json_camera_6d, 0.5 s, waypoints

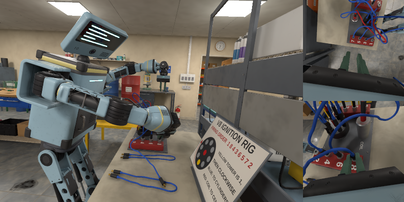R 56 222 935, -26 57 78, 95 2 30, 13. L 94 -94 1252, -8 99 -10, -99 -7 13, 21. Base. Camera 455, 5 -99 -16
{"right": {"position": [0.056, 0.222, 0.935], "rotation": [-0.155, -0.820, 0.551, 0.954, 0.021, 0.299], "gripper": 0.013}, "left": {"position": [0.094, -0.094, 1.252], "rotation": [-0.126, -0.114, -0.986, -0.989, -0.067, 0.134], "gripper": 0.021}, "base": [0.000, 0.000, 0.000]}

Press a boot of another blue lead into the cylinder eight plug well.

{"right": {"position": [0.056, 0.224, 0.936], "rotation": [-0.155, -0.813, 0.561, 0.954, 0.024, 0.298], "gripper": 0.000}, "left": {"position": [0.095, -0.094, 1.253], "rotation": [-0.126, -0.114, -0.986, -0.989, -0.067, 0.134], "gripper": 0.021}, "base": [0.000, 0.000, 0.000]}
